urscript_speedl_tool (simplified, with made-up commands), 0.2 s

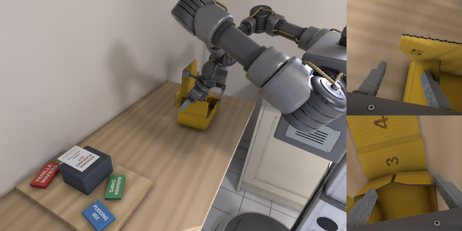R 213 541 1012, -7 100 3, 91 8 -41, 98. L 64 481 814, -49 85 21, 41 0 91, 60. Base. Camera 1517, 1 55 83, 100 -3 0

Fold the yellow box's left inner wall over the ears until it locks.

right: speedl(in_tool([0.000, 0.000, 0.000, 0.00, 0.00, 0.00]), a=5)
right: rq_move(29)
left: speedl(in_tool([-0.031, 0.104, 0.050, 0.00, 0.00, 0.00]), a=5)
left: rq_move(115)
set_base([0.000, 0.000, 0.00])
